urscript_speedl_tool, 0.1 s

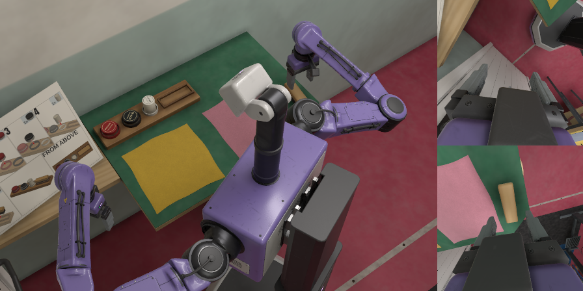R 245 1442 1249, 0 100 0, 89 0 46, 66. L -369 1364 699, 0 100 0, 93 0 -36, 94. Base. Camera 2368, -2 82 57, 100 2 0

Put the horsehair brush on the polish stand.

speedl(in_tool([-0.013, -0.005, 0.090, 0.00, 0.00, 0.09]), a=5) # right
rq_move(77) # right
speedl(in_tool([0.000, 0.000, 0.000, 0.00, 0.00, 0.00]), a=5) # left
rq_move(0) # left
set_base([0.000, 0.000, 0.00])
